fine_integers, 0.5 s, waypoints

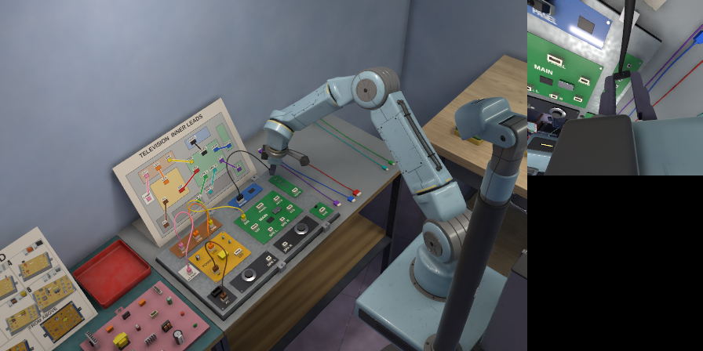R 653 32 94, 17 9 -98, 63 -77 3, 20. Base. Camera -267 877 1343, 53 -46 -71, -71 -70 -7
65257,3153,9402,-29139,-10445,-2992,2019,0,0,0

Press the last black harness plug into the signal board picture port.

61195,10568,9526,-29490,-3185,-8364,26,0,0,0
